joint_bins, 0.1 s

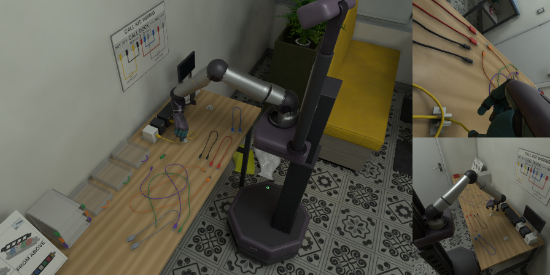R joints -19 66 -20 73 -122 -78 1, 546 183 877, 18 31 -93, -85 53 1, 14, tips 16 26 124, 15 68 125, 7 43 74, -10 41 66, -21 39 60. Torso joints 765. Base. Camera -140 1181 2112, 32 -62 -72, -88 -47 0

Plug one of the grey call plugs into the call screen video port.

128 121 129 140 138 136 128 38 128 128 128 128 128 128 128 128 128 128 128 128 128 128 128 128 128 128 128
